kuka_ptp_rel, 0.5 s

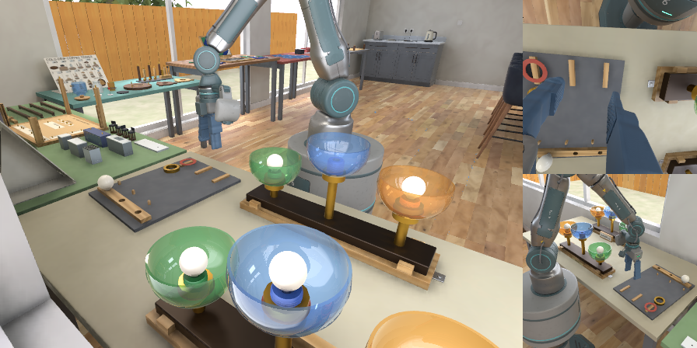R joints 12 15 125 8 42 -26, 433 -63 139, -1 9 -100, -15 98 9, 68. Torso joints 119. Base. Camera 737 805 484, -43 -79 -44, -88 47 1

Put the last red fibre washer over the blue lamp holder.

PTP_REL {A1 11.55, A2 11.56, A3 -8.81, A4 0.08, A5 -0.96, A6 -19.09}
